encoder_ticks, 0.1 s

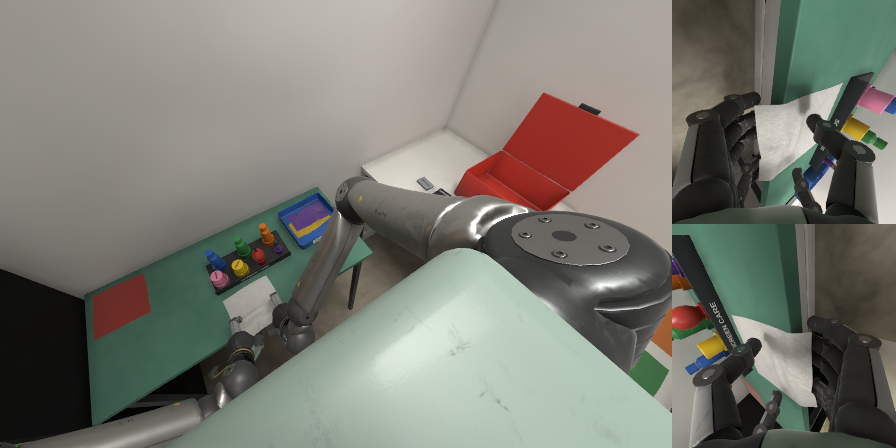R joints 61 9 -134 98 -17 -75 -24, 409 -9 6, 67 8 -74, -74 8 -66, 53, tips 0 -36 145, 23 34 147, 0 34 147, -23 35 147. L joints 46 32 -129 103 44 -63 -95, 406 105 2, 66 -8 -74, 75 7 66, 53, tips 0 36 145, 23 -35 147, 0 -34 147, -23 -35 147. Torso joints 872. Base. Camera 115 -39 808, 48 -32 -82, -55 -83 0
2743,2146,519,3162,1850,1197,1773,53,0,-36,145,23,34,147,0,34,147,-23,35,147,2570,2409,586,3214,2553,1327,970,53,0,36,145,23,-35,147,0,-34,147,-23,-35,147,872,0,0,2048

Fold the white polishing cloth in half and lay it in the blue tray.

2746,2150,522,3166,1848,1196,1772,53,0,-35,145,23,34,147,0,34,147,-23,34,147,2558,2419,604,3220,2560,1333,945,53,0,35,145,23,-34,147,0,-34,147,-23,-34,147,873,0,0,2048
